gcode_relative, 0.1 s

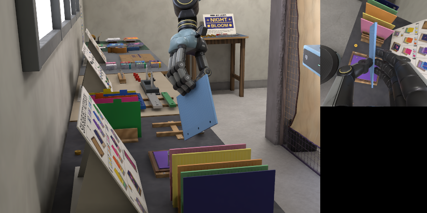R 602 371 265, -7 53 -84, 88 43 20, 0, tips 0 -13 175, 30 10 178, 0 10 178, -30 10 178. Camera 561 1594 526, 11 -96 -26, -99 -10 -2

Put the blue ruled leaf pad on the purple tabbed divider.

G91 G1 X3.6 Y-14.1 Z-1.8 A1.5 B5.0 C-5.5 S0.0
